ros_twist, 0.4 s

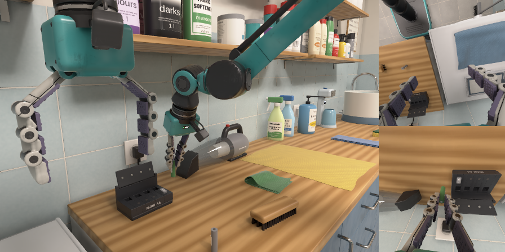R 758 -8 117, 39 -9 -91, 23 97 0, 13. L 498 318 258, 0 0 -100, 0 100 0, 116. Camera 216 438 362, 71 -67 -20, -69 -72 -2

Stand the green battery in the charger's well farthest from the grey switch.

right_twist: {linear: {x: 0.020, y: 0.225, z: -0.010}, angular: {x: -0.01, y: 0.01, z: 0.38}}
right_gripper: {position: 0.000}
left_twist: {linear: {x: 0.001, y: 0.001, z: -0.001}, angular: {x: 0.00, y: 0.00, z: 0.00}}
left_gripper: {position: 0.116}
